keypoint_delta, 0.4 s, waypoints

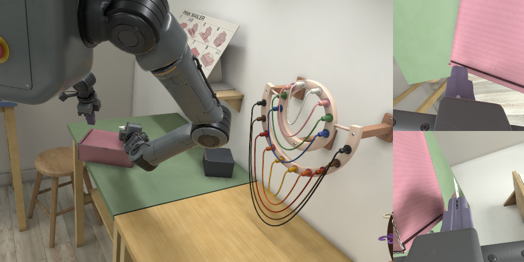R -189 573 1171, -30 19 93, 11 -97 23, 0. L -356 595 1257, 3 93 38, -7 38 -92, 0. Base. Camera 722, 6 42 91, 99 -13 0

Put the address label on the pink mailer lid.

R477505509442494471439503470 L500500500499501496500498504 B500500500
